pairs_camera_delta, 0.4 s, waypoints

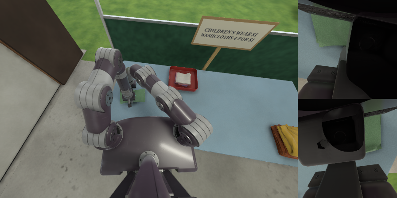R -151 -65 915, 1 55 83, -100 3 -1, 2. L -153 21 876, 0 41 91, 100 -2 1, 8. Base. Camera 835, 0 -42 -91

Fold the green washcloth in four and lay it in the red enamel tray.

R: position x=+0 y=-2 z=-1 rotation rx=+0.4 ry=+0.0 rz=+0.0 grip=-2 | L: position x=+0 y=+0 z=-2 rotation rx=+0.1 ry=+0.0 rz=+0.0 grip=-1 | base forward=+0 left=+0 turn_left=+0.0
